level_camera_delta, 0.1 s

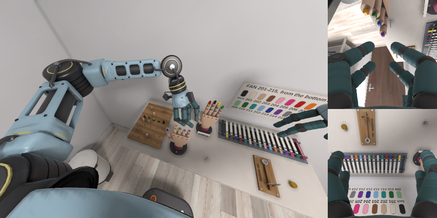R 430 300 159, 0 100 0, -94 0 33, 112, tips 19 -66 131, 19 66 131, -19 66 131, -19 -66 131. L 103 361 256, 37 85 -38, 64 6 76, 23, tips 18 20 131, 19 -20 131, -19 -19 131, -19 19 131. Base. Camera 616, 0 75 66, 100 0 0

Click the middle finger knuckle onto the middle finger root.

R500500500 L453506539500504498502t500501500i500499500m500499500r500501500 B500500500
